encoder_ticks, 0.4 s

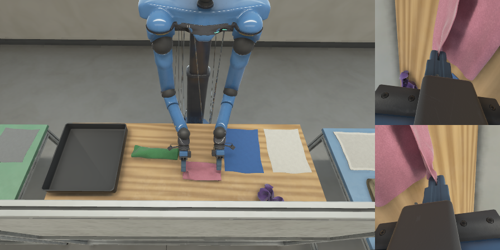R joints -20 -2 91 -24 -42 -59, 574 -99 57, 78 0 -62, 62 0 78, 2. L joints -17 -5 94 -20 -41 -64, 563 122 54, 78 0 -62, -62 0 -78, 2. Torso joints 786. Base. Camera 1026 -81 1278, -54 0 -84, -1 100 1
1819,2023,3089,1775,1572,1381,2,1857,1990,3119,1817,1587,1323,2,786,0,0,2048

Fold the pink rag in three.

1803,1987,3109,1759,1571,1407,0,1844,1957,3137,1804,1587,1344,0,786,0,0,2048
